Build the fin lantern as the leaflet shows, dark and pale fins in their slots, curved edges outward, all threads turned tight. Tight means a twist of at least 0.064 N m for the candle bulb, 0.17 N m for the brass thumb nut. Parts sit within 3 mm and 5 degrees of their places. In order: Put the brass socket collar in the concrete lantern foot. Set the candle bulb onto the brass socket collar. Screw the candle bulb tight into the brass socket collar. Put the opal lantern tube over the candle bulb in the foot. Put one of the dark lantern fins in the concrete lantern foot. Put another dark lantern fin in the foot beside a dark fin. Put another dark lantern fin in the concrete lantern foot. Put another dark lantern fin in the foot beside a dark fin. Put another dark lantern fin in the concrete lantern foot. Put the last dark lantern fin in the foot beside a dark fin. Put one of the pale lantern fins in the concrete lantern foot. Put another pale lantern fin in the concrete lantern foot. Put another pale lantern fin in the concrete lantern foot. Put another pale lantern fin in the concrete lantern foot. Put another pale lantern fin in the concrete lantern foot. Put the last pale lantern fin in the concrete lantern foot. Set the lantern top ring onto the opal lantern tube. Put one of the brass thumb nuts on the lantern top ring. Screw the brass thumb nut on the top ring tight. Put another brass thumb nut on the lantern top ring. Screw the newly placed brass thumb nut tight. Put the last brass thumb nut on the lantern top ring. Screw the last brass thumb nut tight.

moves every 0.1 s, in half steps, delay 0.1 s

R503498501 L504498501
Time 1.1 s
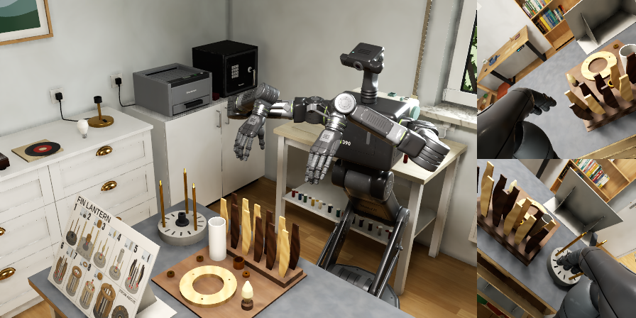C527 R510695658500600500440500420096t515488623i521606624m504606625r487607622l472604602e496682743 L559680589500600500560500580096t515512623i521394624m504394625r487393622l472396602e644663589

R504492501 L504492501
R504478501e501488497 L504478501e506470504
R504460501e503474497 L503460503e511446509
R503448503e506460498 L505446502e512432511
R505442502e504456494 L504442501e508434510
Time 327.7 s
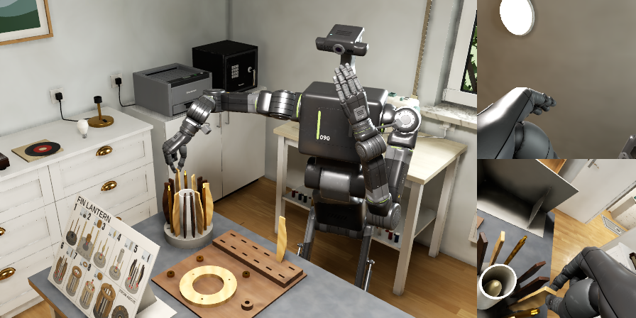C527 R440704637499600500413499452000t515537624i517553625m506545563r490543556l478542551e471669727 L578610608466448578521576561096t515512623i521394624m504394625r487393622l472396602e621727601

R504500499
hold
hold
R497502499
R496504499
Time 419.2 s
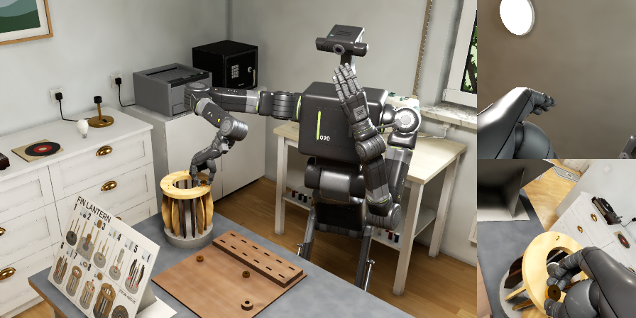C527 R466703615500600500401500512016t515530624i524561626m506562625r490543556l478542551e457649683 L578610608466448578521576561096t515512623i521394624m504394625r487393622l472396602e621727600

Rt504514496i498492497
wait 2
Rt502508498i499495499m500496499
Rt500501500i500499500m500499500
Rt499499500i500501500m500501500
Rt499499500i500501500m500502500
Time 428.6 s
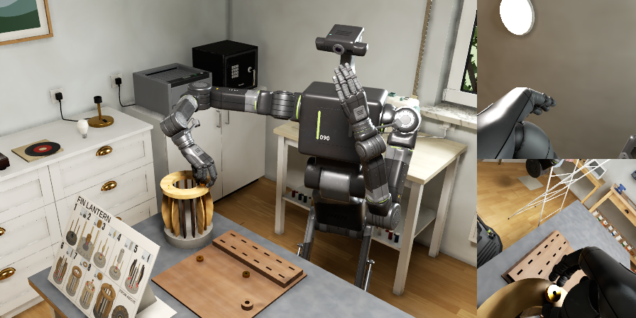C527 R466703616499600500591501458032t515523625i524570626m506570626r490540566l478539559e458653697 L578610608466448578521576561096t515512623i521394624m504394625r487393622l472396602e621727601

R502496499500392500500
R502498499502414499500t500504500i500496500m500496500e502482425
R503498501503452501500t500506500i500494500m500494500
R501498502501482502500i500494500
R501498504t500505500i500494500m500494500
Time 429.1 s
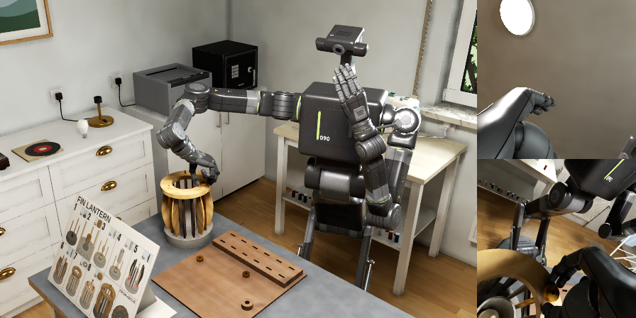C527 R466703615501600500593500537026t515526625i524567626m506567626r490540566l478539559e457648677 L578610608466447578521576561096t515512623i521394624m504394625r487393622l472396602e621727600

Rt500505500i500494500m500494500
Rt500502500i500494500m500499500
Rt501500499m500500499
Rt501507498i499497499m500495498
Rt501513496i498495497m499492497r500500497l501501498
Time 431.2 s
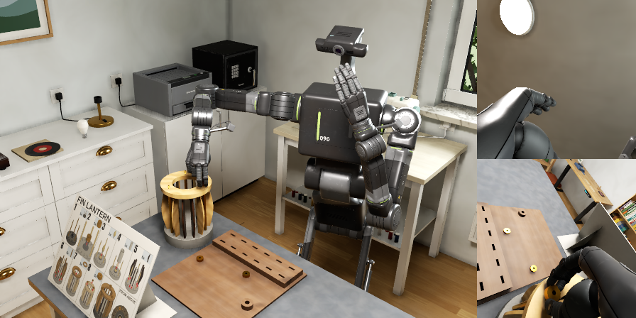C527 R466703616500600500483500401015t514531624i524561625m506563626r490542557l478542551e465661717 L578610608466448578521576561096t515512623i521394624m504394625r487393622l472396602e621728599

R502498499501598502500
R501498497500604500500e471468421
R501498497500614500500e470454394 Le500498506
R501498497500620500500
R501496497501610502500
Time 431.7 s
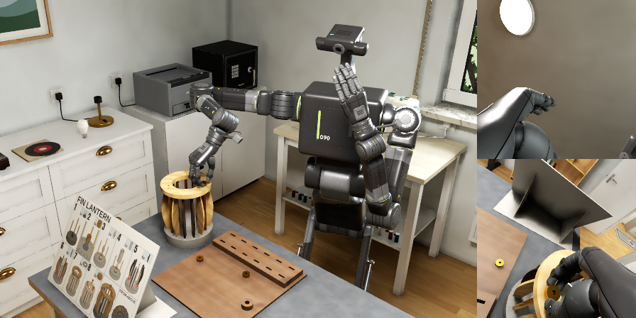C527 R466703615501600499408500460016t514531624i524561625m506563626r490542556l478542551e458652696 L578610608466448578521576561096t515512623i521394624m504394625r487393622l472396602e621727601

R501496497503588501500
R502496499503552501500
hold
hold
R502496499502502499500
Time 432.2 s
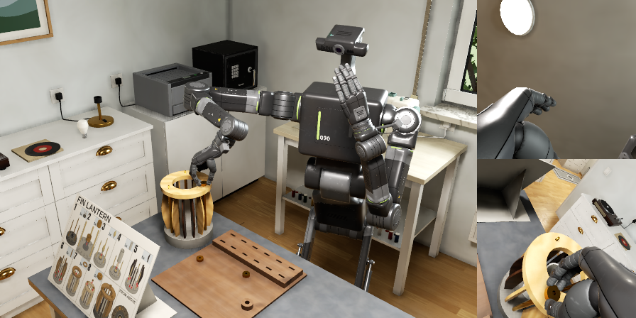C527 R466703615499600499401499511016t513531624i524560625m506563626r490542556l478542551e457649683 L578610608466447578521576561096t515512623i521394624m504394625r487393622l472396602e621727600

hold
Rt504513496i498493498r500501500
Rt502506498i499497499m500496498
Rt501500500i501500500m500499500r500499500
Rt500499500i500501500m500501500r500499500
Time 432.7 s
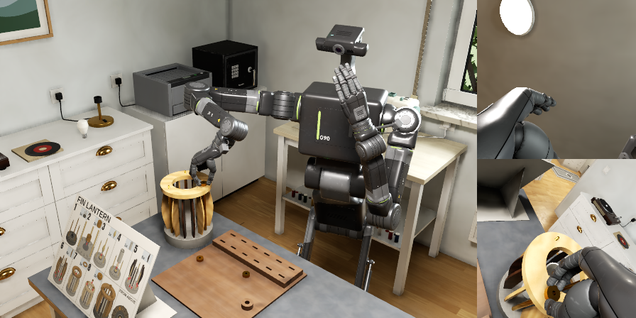C527 R466703615500600500401500512016t514530624i524561625m506563626r490543556l478542551e457649682 L578610608466448578521576561096t515512623i521394624m504394625r487393622l472396602e621727600

Rt500499500i500502500m500502500
Rt500499500i500503500m500502500
Rt500498500i500503500m500503500
Rt501494500i500507500m500507499r500500503l500499503
Rt501495500i499506500m500506499r500499504
Rm500503500r500497505l501498506
Rr500499506
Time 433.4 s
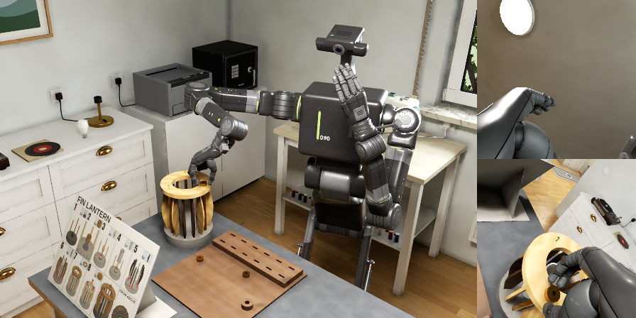C527 R466703615500600500401500512030t514524625i524568625m506570625r490541559l478541553e457649682 L578610608466448578521576561096t515512623i521394624m504394625r487393622l472396602e621727600

R503498501500482500500i500501500m500499500l500500503
R503498501500452500500r500501503l500500502
R503498503500420500500r500500502l500500502
R503498503500394500500
R503498503500386500500r500500501
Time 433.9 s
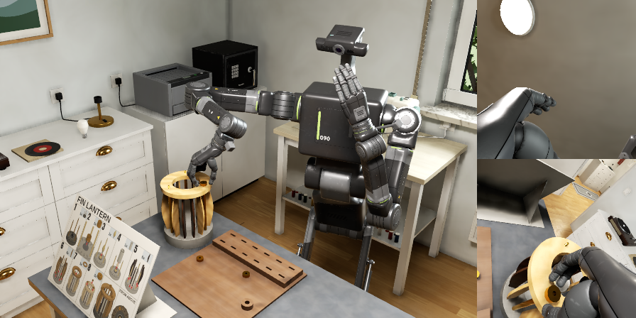C527 R466703615500600500402500481032t514523625i524570625m506570625r490540565l478540558e457651691 L578610608466447578521576561096t515512623i521394624m504394625r487393622l472396602e621727600

R503496503498388501500
R503496501498394501500
R502498499498400501500e528528562
R501498497497404499500
R501498497499408498500
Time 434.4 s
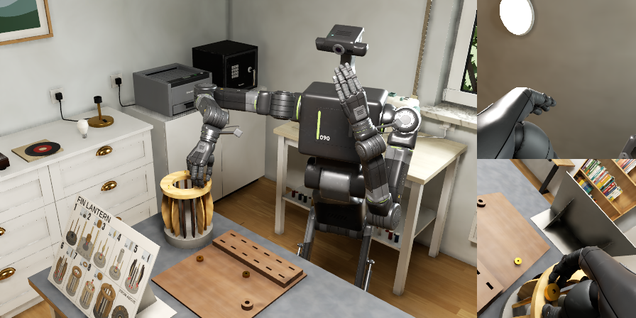C527 R466703616499600501459501409032t514523625i524570625m506570625r490540566l479540559e464660715 L578610608466448578521576561096t515512623i521394624m504394625r487393622l472396602e621727600

R499496498499408498500
R499498498499408498500
R500498500499402498500
R502498499500396500500
R501498497498390501500e476470426
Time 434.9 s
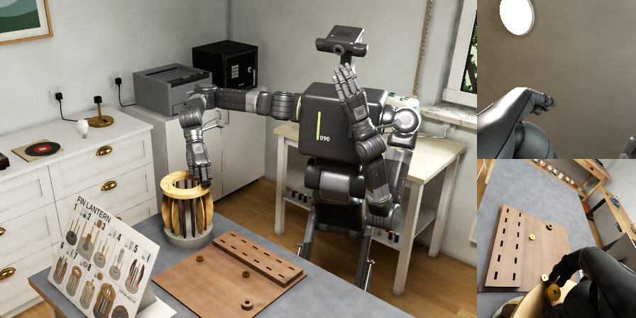C527 R466703616500600501538501408032t514523625i524570625m506570625r490540566l479540559e463659713 L578610608466448578521576561096t515512623i521394624m504394625r487393622l472396602e621727599

R501498497500382500500e474460407 Le498498511
R501498497500376500500
R502498499500374500500
R504500499500382500500e493470393
R502498499503398501500
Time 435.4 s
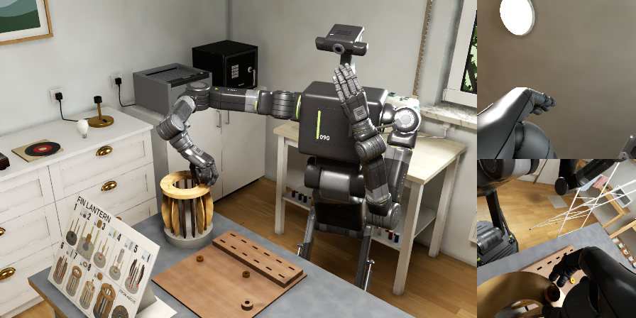C527 R466703616500600499599500486032t514523625i524570625m506570625r490540566l479540559e457651690 L578610608466447578521576561096t515512623i521394624m504394625r487393622l472396602e621727601

R500496500503426501500t501506500i500495500m500495500
R503498501501462502500
Ri500495500m500495500
Rt500505500i500495500m500495500
Rt500500499i500495500m500495500
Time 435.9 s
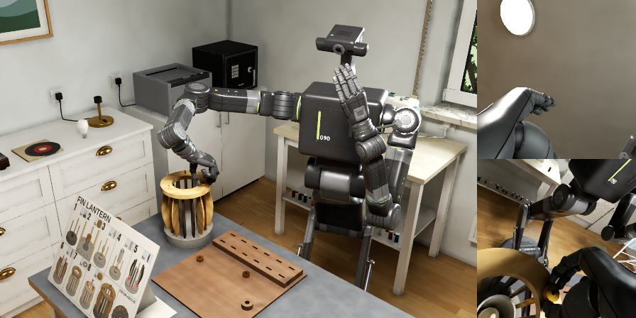C527 R466703616500600499592500539023t515528625i524566625m506565625r490540566l479540559e457648677 L578610608466447578521576561096t515512623i521394624m504394625r487393622l472396602e621727600

Ri500495500m500495500
Rt500502500i500499500m500499500
Rt501508499i499498499m500498499
Rt501514497i499496498m500496497r500500497l500500498
Rt502517495i499494498m500493497l501500497
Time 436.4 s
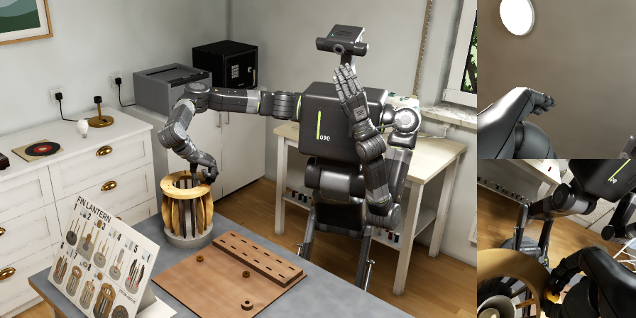C527 R466703616499600500592501539018t515529625i524562625m506562626r490540565l478540559e457648677 L578610608466448578521576561096t515512623i521394624m504394625r487393622l472396602e621727600

R503498501500514500500r500500497
R503498501500544500500t502515496i499493498r500500497l501501498
R503498503500578500500r500500497l500500498
R503496503500604500500l500500498
R503496503500618500500m499492497r500500497l500500498
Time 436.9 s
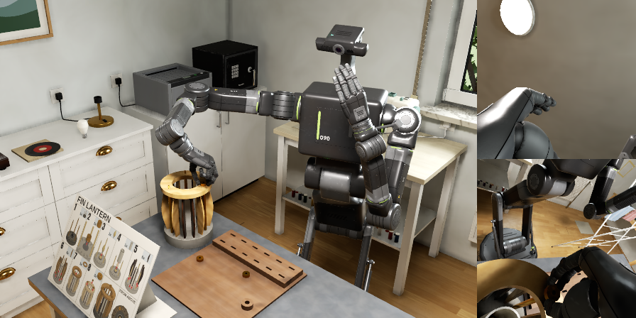C527 R466703616499600500600501502017t514530624i524562625m507562625r490540561l479540555e457650683 L578610608466448578521576561096t515512623i521394624m504394625r487393622l472396602e621727600

R504498501498624501500
R504498501498624501500r500501497l500501498
R504498501498616501500
R504498499498610501500
R502498499498602501500t503514496r499501499l500501498e525528559
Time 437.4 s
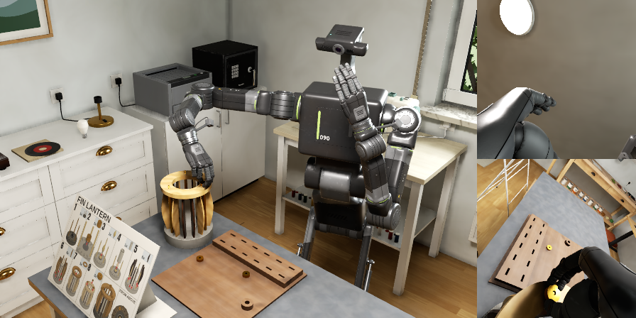C527 R466703616499600501552501415017t514530624i524562625m506563626r490541557l479541552e461657709 L578610608466448578521576561096t515512623i521394624m504394625r487393622l472396602e621727600

R502496499498598501500 Le499500498
R502496499498594501500e512516523
R502498499498592501500r500502499 Le500498506
R502498499498594501500
R504498499501596502500
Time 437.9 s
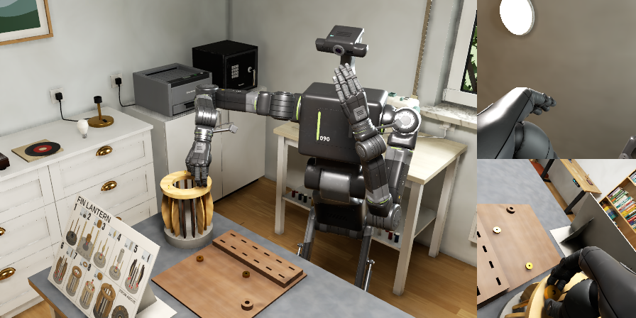C527 R466703616500600500471500404017t514531624i524562625m506563626r490542556l478542551e465661717 L578610608466448578521576561096t515512623i521394624m504394625r487393622l472396602e621728599

R502498499501600502500
R501498497500606500500
R501498497500616500500e469456386 Le499500498
R501496497503616501500
R500496500503604501500
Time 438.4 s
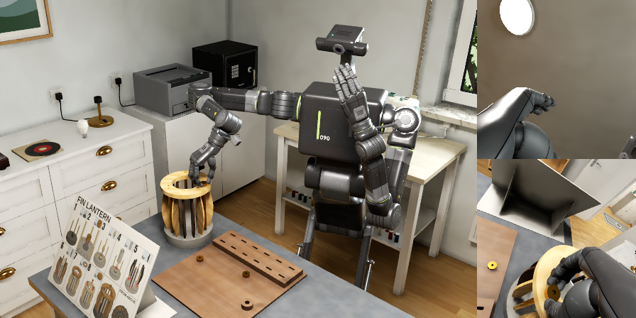C527 R466703616501600499406500466017t515530624i524562625m506562626r490543556l478542551e459654700 L578610608466448578521576561096t515512623i521394624m504394625r487393622l472396602e621727600

R502498499503578501500
R502496499503542501500
hold
hold
hold
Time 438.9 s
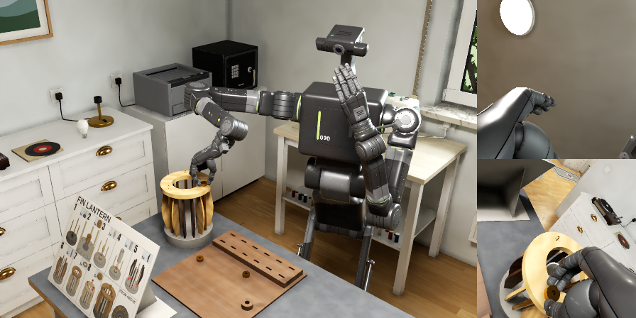C527 R466703615500600500401500511017t515530624i524562625m506562626r490543556l478542551e457649683 L578610608466448578521576561096t515512623i521394624m504394625r487393622l472396602e621727600

Rt502512497m500494497
Rt501505499i499497499m500497499
Rt500499500i500501500m500501500
Rt500499500m500501500
Rt500499500i500502500m500502500
Rt500498500i500502500m500502500
Rt500496500i500505500m500505500
Rt500494500i500506500m500506500r500499502l500499501
Rt501497500r500498506l500498505
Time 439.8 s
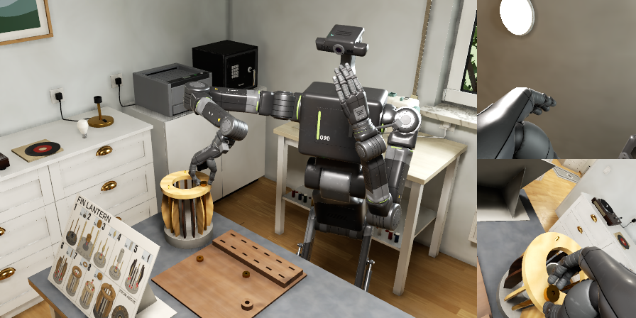C527 R466703615500600500401500511026t514525625i524566625m506567626r490543556l478542551e457649683 L578610608466448578521576561096t515512623i521394624m504394625r487393622l472396602e621727600

Rr500498504l500498504
R503498501500498500500r500498507l501499506
R503498501500474500500r500499505
R503498503500444500500l501500504
R501498504500412500500r500500502
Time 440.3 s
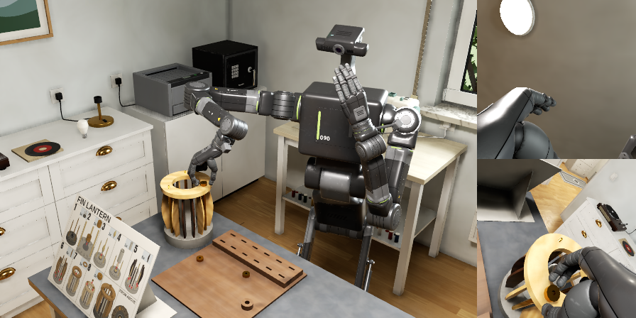C527 R466703615500600500400500499032t515523625i524570625m506570626r490540564l479539558e457649685 L578610608466447578521576561096t515512623i521394624m504394625r487393622l472396602e621727600

R501498504500390500500
R503496501498384501500
R503496501498390501500
R502498499498396501500
R501498497498400501500e527526554
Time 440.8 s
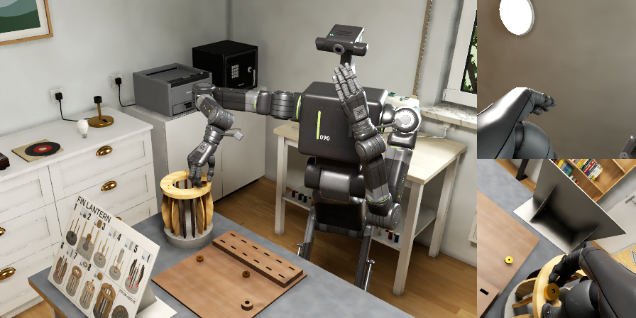C527 R466703616500600501440501420032t515523625i524570625m506570626r490540566l479539559e462658710 L578610608466448578521576561096t515512623i521394624m504394625r487393622l472396602e621727600

R501498497497406499500
R501496497497408499500
R499498498499408498500
R501498497500406500500
R501498497500400500500
